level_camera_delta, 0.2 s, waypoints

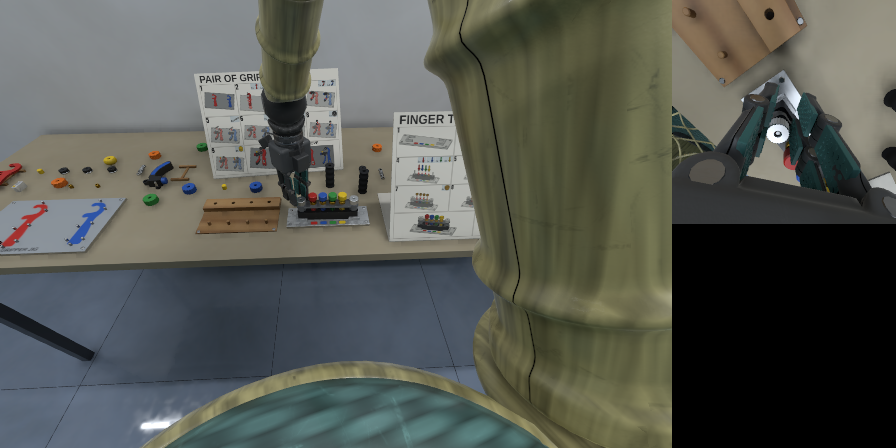R -104 434 531, -1 100 1, 74 0 67, 23. Base. Head -17 46. Camera 511, 0 72 70, 100 0 0

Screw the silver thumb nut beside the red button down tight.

R501499500500501499490 B500500500
